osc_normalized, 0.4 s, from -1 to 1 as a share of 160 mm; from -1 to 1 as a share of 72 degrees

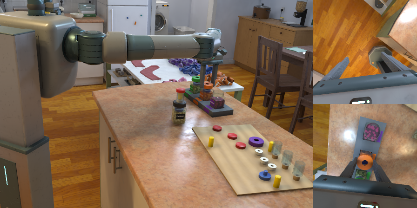R 687 -528 107, 0 0 -100, -78 62 0, 59. L 458 312 306, 0 0 -100, 0 -100 0, 128. Base. Camera -928 -935 668, 85 36 -39, 41 -91 5

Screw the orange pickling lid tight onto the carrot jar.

[0.000, 0.000, 0.000, 0.000, 0.000, 0.000, -0.11, 0.000, 0.000, 0.000, 0.000, 0.000, 0.000, -1.00, 0.000, 0.000, 0.000]
